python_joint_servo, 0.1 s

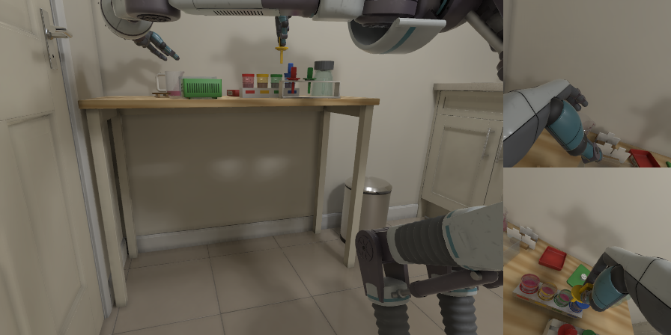R joints 144 4 -84 89 69 -95 85, 732 247 1064, 3 0 -100, 100 -2 3, 0, tips 21 45 152, 25 70 154, 9 56 78. L joints -46 101 84 63 146 -41 0, 850 708 1012, 44 -71 -54, -89 -43 -15, 97, tips 21 0 154, 30 -117 155, 5 -117 155. Torso joints 265. Camera -477 578 887, 95 -16 -28, -17 -99 0
right.servo_j([2.521, 0.063, -1.471, 1.559, 1.202, -1.656, 1.482])
right.gripper.move(0.000)
right.move_thumb(0.021, 0.045, 0.152)
right.move_index(0.025, 0.070, 0.154)
right.move_middle(0.009, 0.056, 0.078)
left.servo_j([-0.802, 1.770, 1.470, 1.100, 2.553, -0.708, 0.001])
left.gripper.move(0.097)
left.move_thumb(0.021, 0.000, 0.154)
left.move_index(0.030, -0.117, 0.155)
left.move_middle(0.005, -0.117, 0.155)
torso.move(0.265)

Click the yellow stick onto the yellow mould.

right.servo_j([2.533, -0.044, -1.500, 1.429, 1.200, -1.616, 1.473])
right.move_thumb(0.025, 0.075, 0.140)
right.move_index(0.030, 0.040, 0.140)
left.servo_j([-0.801, 1.770, 1.471, 1.100, 2.553, -0.709, 0.002])
left.move_thumb(0.022, 0.000, 0.154)
